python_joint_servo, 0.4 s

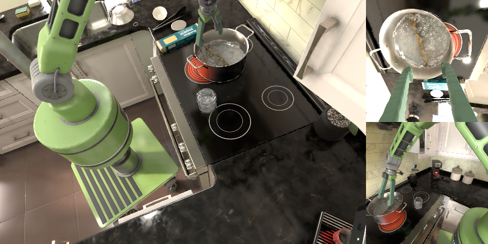R joints 11 40 90 30 44 -115, 748 -18 213, 23 31 -92, -97 16 -19, 88. Torso joints 160. Camera 199 -730 972, 19 47 -86, 80 -58 -14
arm.servo_j([0.193, 0.691, 1.578, 0.532, 0.768, -2.006])
arm.gripper.move(0.088)
torso.move(0.160)

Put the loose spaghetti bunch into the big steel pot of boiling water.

arm.servo_j([0.222, 0.491, 1.863, 0.575, 0.716, -2.096])
arm.gripper.move(0.096)
